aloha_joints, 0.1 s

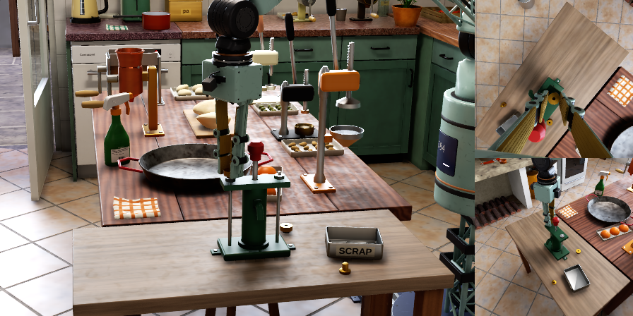R joints -27 52 73 0 55 -3, 879 435 980, 0 0 -100, 50 -87 0, 31. Torso joints 160. Camera 1190 2127 1562, -18 -93 -31, -98 18 1
[-0.474, 0.911, 1.270, 0.000, 0.956, -0.048, 0.18, 0.160]

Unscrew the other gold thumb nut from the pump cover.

[-0.473, 0.912, 1.269, 0.001, 0.957, -0.311, 0.24, 0.160]
